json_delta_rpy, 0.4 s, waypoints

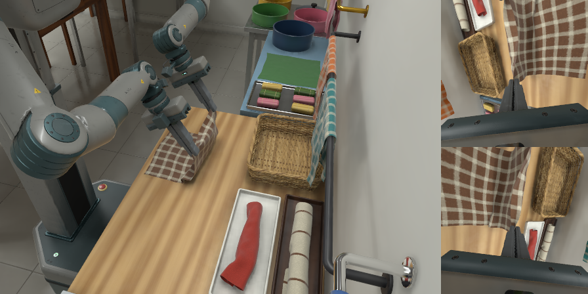R 527 -105 945, 53 1 -85, 85 0 53, 2. L 525 100 958, 53 0 -85, -85 0 -53, 2. Base. Camera 766 -798 1616, -17 73 -67, 97 25 3

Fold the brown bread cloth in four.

{"right": {"position": {"x": 20.3, "y": 0.0, "z": 3.6}, "grip": 0.03}, "left": {"position": {"x": 8.8, "y": -0.1, "z": 0.0}, "rotation": {"roll": 0.0, "pitch": 0.1, "yaw": 0.0}, "grip": 0.00}, "base": {"forward": 0.0, "left": -0.1, "turn_left": 0.0}}
